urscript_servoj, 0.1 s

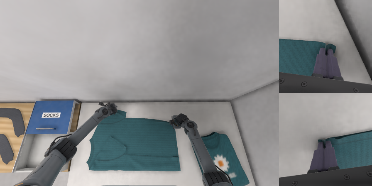R joints -7 15 -9 74 -27 -61 -55, 328 -276 15, 0 -1 -100, -100 -1 0, 4. L joints 18 20 -51 58 -17 -56 -66, 443 245 18, 19 24 -95, 80 -60 0, 4. Torso joints 698. Base. Head 0 69. Camera 216 0 1005, 36 0 -93, 0 -100 0
servoj([-0.1277, 0.2535, -0.1571, 1.2851, -0.4760, -1.0686, -0.9608]) # right
rq_move(243) # right
servoj([0.3135, 0.3569, -0.8881, 1.0160, -0.2899, -0.9848, -1.1470]) # left
rq_move(243) # left
set_torso([0.698])
set_base([0.000, 0.000, 0.0000])
set_head([0.0006, 1.2004])

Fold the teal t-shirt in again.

servoj([-0.1292, 0.2523, -0.1580, 1.2812, -0.4758, -1.0671, -0.9608]) # right
rq_move(255) # right
servoj([0.3111, 0.3589, -0.8933, 1.0154, -0.2842, -0.9803, -1.1465]) # left
rq_move(255) # left
